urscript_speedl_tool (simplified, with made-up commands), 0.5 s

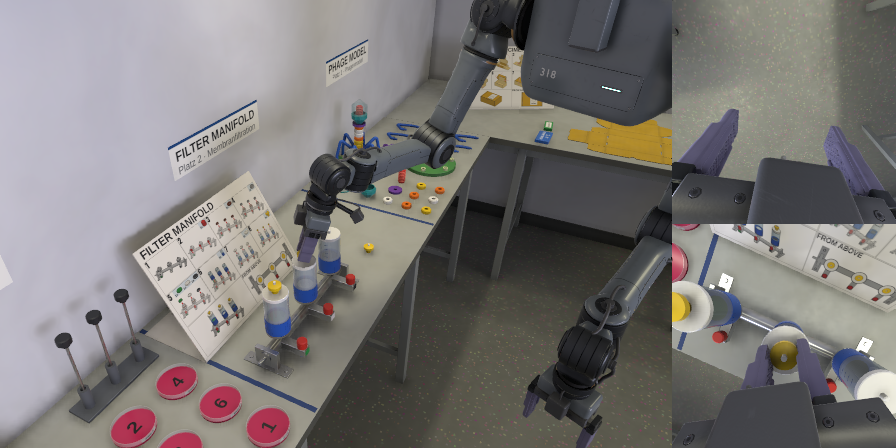R -76 698 921, -30 95 -4, -12 0 99, 28. L 410 843 564, 0 100 0, -65 0 76, 94. Base. Camera 904, 0 56 83, 100 0 0

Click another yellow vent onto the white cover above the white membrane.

right: speedl(in_tool([-0.006, 0.001, 0.016, -0.01, 0.00, 0.00]), a=5)
right: rq_move(205)
left: speedl(in_tool([0.000, 0.000, 0.000, 0.00, 0.00, 0.00]), a=5)
left: rq_move(0)
set_base([0.000, 0.000, 0.000])
